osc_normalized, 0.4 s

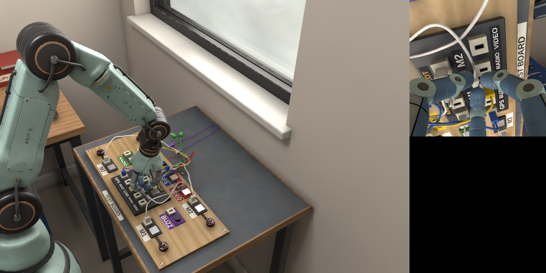R 306 -82 74, -12 20 -97, -45 86 24, 9, tips 0 -14 146, 10 6 146, -11 6 145. Base. Camera -279 -744 934, 64 46 -61, 58 -81 0

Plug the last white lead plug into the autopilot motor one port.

[-0.012, -0.026, -0.101, 0.152, 0.184, -0.017, 0.82, 0.000, 0.000, 0.000, 0.000, 0.000, 0.000, 0.000, 0.000, 0.000, 0.000, 0.000, 0.000]
